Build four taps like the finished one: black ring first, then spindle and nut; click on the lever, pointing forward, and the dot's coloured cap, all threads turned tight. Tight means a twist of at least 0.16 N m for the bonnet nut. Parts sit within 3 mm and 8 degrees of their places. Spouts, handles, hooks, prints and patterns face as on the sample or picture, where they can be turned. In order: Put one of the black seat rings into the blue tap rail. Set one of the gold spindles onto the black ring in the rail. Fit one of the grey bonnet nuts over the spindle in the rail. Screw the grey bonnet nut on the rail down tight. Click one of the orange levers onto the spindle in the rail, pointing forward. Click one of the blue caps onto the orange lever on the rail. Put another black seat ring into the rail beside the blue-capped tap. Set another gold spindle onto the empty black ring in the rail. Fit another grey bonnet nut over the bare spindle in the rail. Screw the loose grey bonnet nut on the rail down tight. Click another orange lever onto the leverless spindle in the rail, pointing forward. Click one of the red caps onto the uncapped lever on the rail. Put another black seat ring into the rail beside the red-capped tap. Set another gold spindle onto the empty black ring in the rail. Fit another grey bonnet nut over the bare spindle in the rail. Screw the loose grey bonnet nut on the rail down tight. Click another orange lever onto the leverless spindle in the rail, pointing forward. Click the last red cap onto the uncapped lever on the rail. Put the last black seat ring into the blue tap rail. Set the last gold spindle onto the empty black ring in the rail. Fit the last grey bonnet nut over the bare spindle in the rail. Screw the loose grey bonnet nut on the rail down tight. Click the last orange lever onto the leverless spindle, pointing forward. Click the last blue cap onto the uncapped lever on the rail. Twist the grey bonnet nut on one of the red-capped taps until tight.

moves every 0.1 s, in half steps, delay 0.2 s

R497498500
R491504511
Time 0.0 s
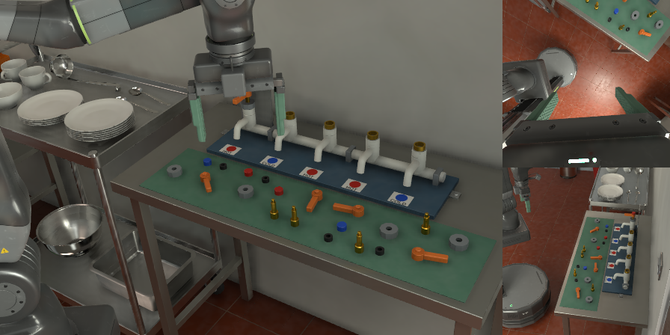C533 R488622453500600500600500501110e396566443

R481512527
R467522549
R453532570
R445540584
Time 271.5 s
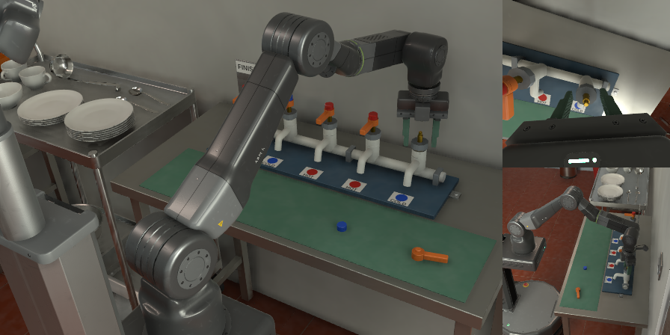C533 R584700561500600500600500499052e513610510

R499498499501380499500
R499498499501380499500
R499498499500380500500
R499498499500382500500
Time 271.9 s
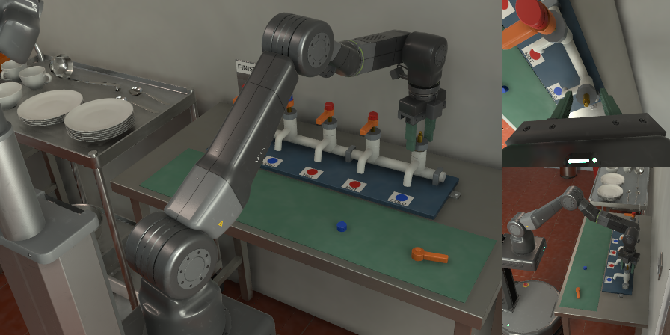C533 R584700561500600500564500577052e513610510

R497498500500388500500
R499498499500400500481
R497498500500430500500
R499498499501464499500
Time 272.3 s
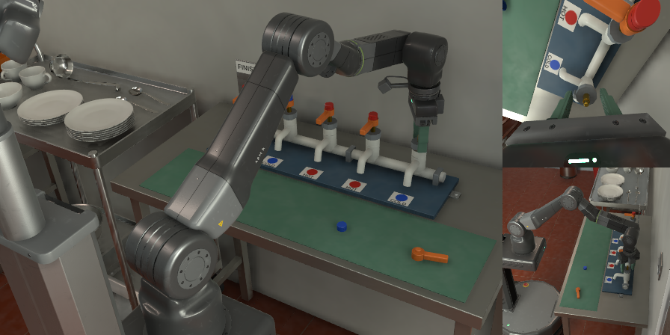C533 R584700561500600500486500599052e513610510

R499498499501486499500
hold
hold
hold
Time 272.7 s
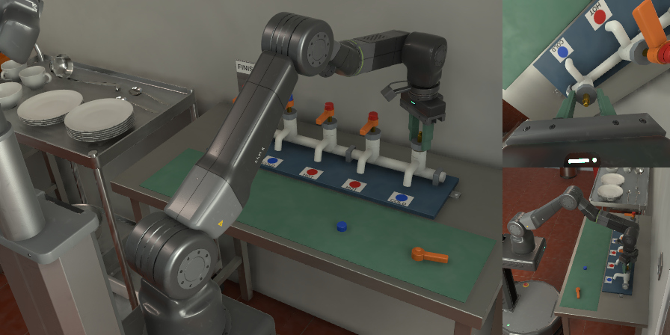C533 R584700561500600500461500592039e513610510

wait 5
R500500497500540500500
R500500497500580500500
R500500497500604500500
R500500497500616500500
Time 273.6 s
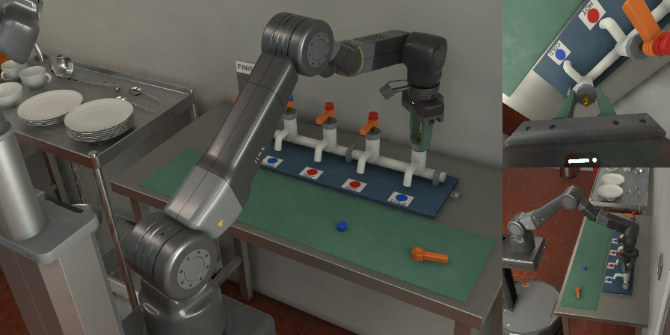C533 R584700561500600500498500600039e513610510

R500500497500620500500
R499500496500622500500
R499500496500622500500
R499500496500622500500
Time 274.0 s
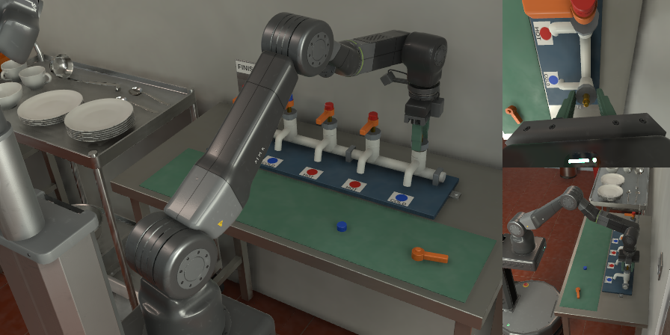C533 R584700561500600500568500574039e513610510

R499500496500620500500
R499500496500620500500
R499498496500622500500
R499498496500622500500
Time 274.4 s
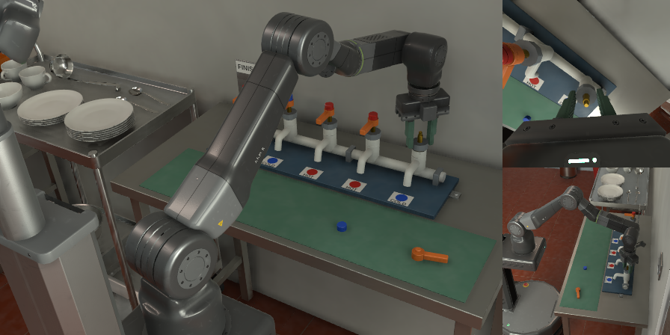C533 R584701561500600500600500495039e513610510

R499498496499622501500
R499498496499622501500
R499498496500620500500
R499498496500620500500
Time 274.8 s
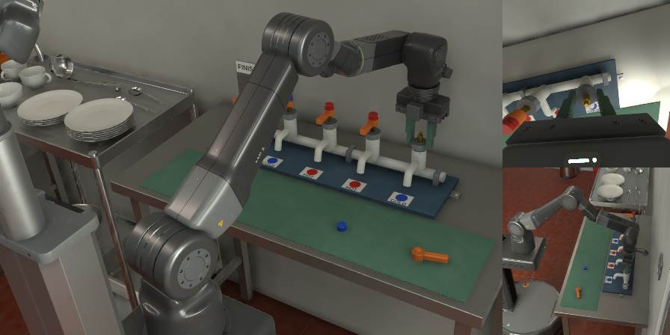C533 R584701561500600500559500419039e513610510

R499498496500622500500
R499498496500622500500
R499498496500622500500
R499498496500622500500
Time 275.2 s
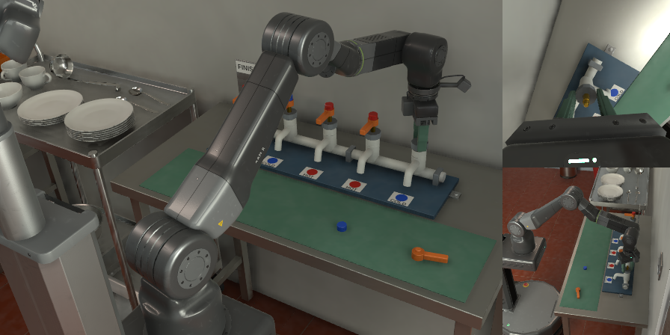C533 R584701561500600500475500403039e513610510

R499498496500620500500
R499498496500620500500
R499498496500622500500
R499498496500620500500
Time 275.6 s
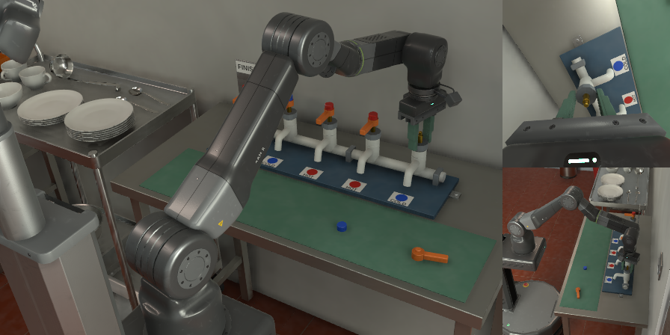C533 R584701561500600500405500468039e513610510

R499498496499614501500
R499498496499602501513
R499498496500570500500
R499498496500536500500
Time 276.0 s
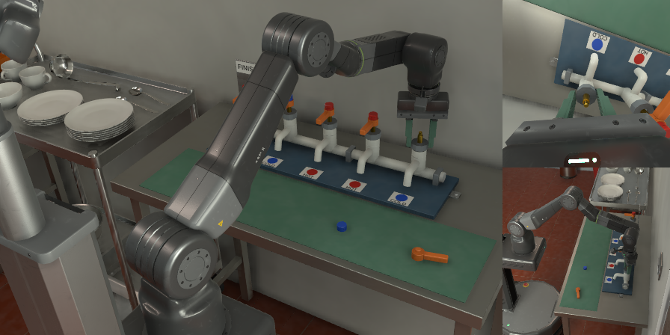C533 R584701561500600500407500537039e513610510

R499498496499514501500
R499498499
hold
hold
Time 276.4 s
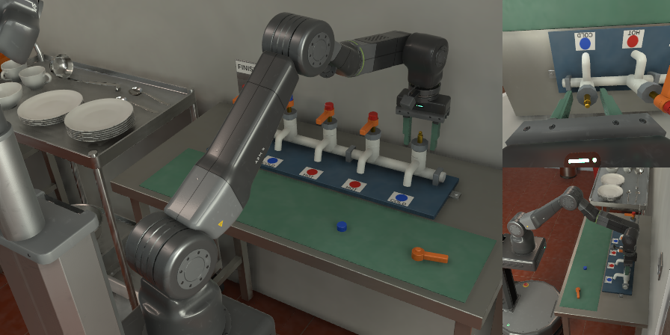C533 R584701561500600500415500552052e513610510

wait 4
R497498500
hold
hold
R497498500
hold
R497498500501496499500
R499498499501464499500
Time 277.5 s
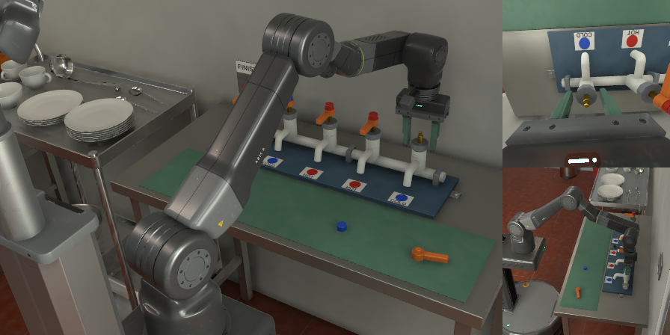C533 R584701561500600500414500552052e513610510

R499498499500430500500
R499498499500406500500
R499498499500394500500
R499498499500390500500
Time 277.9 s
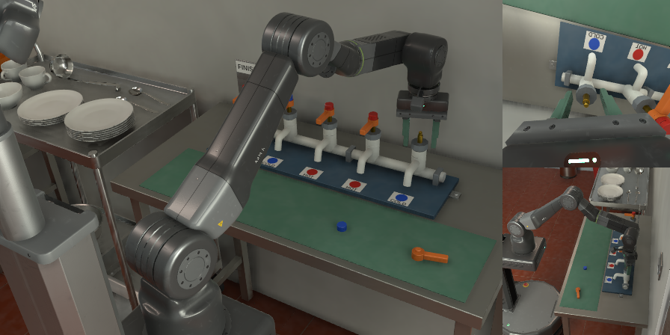C533 R584701561500600500401500510052e513610510

R497498500500390500500
R497498500500390500500
R499498499500390500500
R499498499500390500500
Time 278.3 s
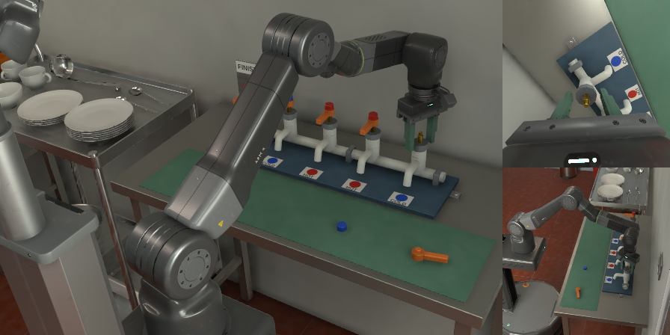C533 R584701561500600500424500435052e513610510

R499498499500388500500
R497498500500388500500
R497498500500390500500
R499498499500390500500
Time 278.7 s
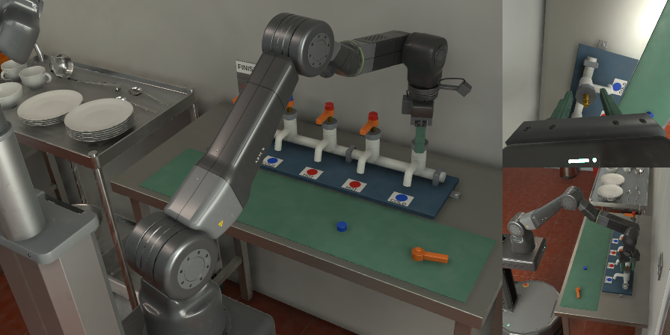C533 R584701561500600500495500400052e513610510

R499498499500390500500
R499498499500390500500
R497498500500388500500
R499498499500388500500
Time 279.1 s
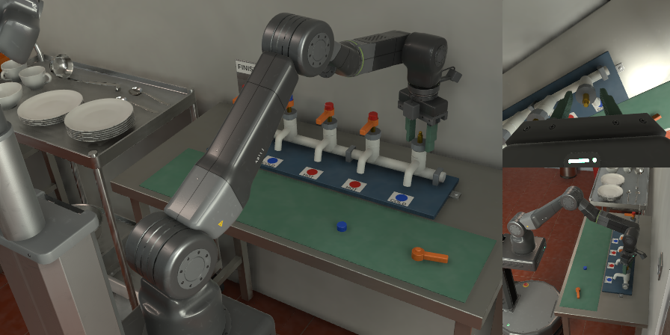C533 R584701561500600500569500428052e513610510

R499498499500390500500
R499498499500390500500
R496498499500390500500
R496498499500396500500
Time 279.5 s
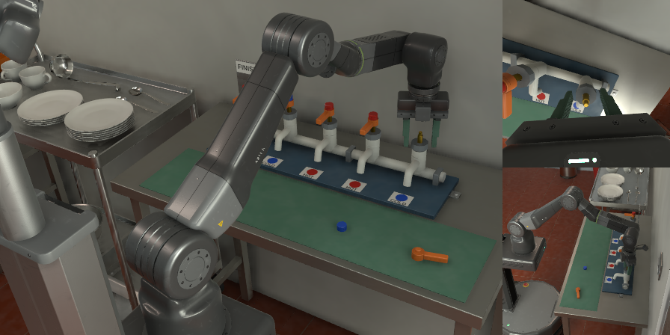C533 R584701561500600500600500501052e513610510

R499498499500408500481
R499500499500438500500
R499500499500468500500
R497498500500488500500
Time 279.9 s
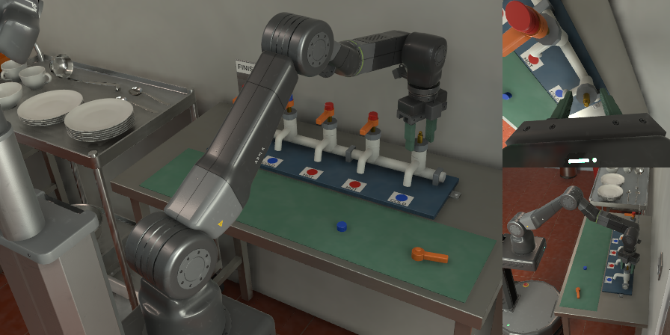C533 R584701561500600500578500563042e513610510

R497496500500496500500
hold
hold
hold
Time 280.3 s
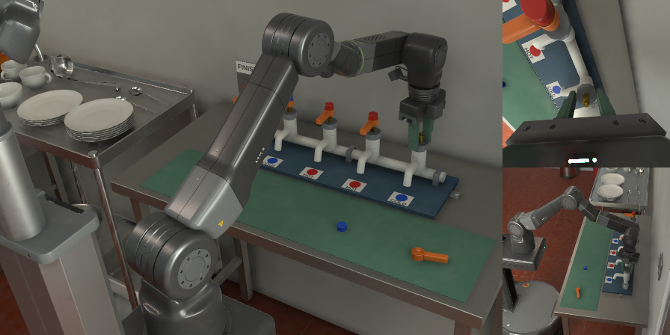C533 R584701561500600500576500565038e513610510

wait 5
R496496499500528500500
R496496499500558500500
R497496500500584500500
R497496500500602500500
R497496500500612500500
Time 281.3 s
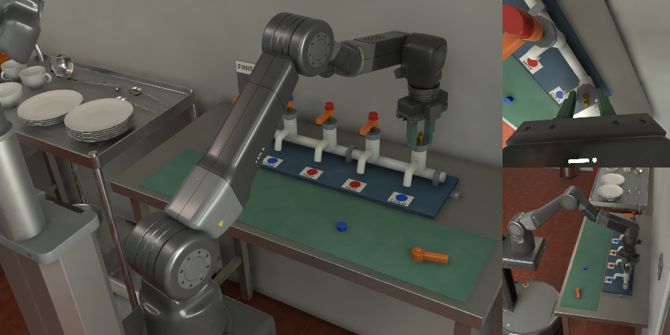C533 R584701561500600500594500533038e513610510

R497496500500612500500
R497496500500600500500
R497496500500584500500
R497496500501572499500
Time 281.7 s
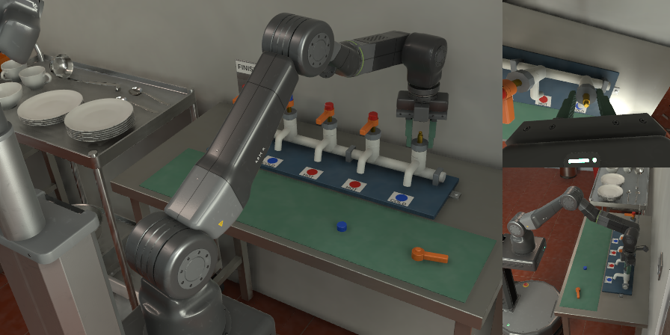C533 R584701561500600499590500457038e513610510

R499496499501564499500
R499496499500560500500
R499496499500560500500
R499496499500560500500
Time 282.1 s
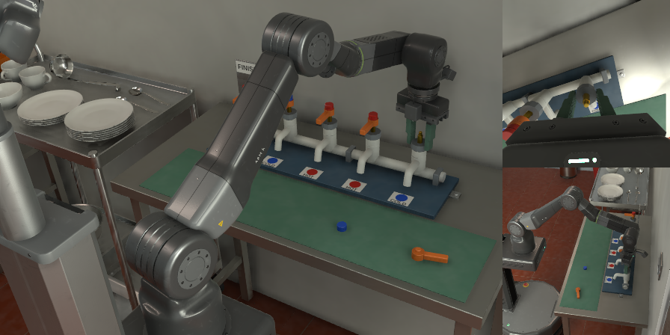C533 R584701561500600500554500416038e513610510

R499496499500560500500
R499496499500560500500
R499496499500558500500
R499496499500544500500
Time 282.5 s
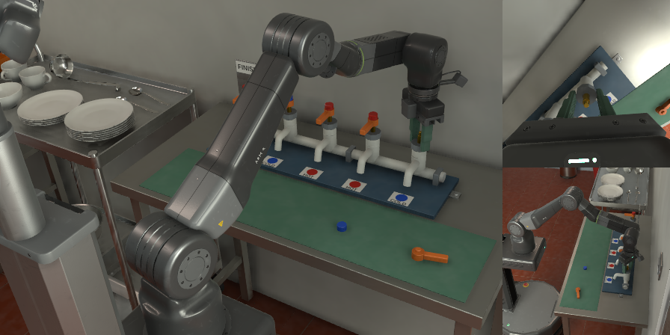C533 R584701561500600500519500402038e513610510

R499498499500486500500
hold
hold
hold
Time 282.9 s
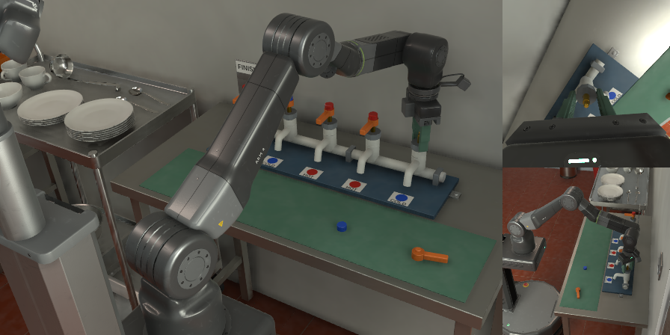C533 R584701561499600500514500401038e513611510

hold
R496500499500516500500
R496500499500534500500
R496500499500542500500
R496500499500540500500
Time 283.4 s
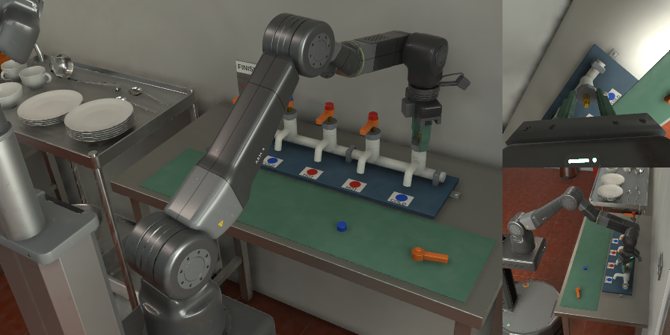C533 R584701561500600500507500400038e513610510

R499500499500526500500
R499500499500512500500
hold
hold
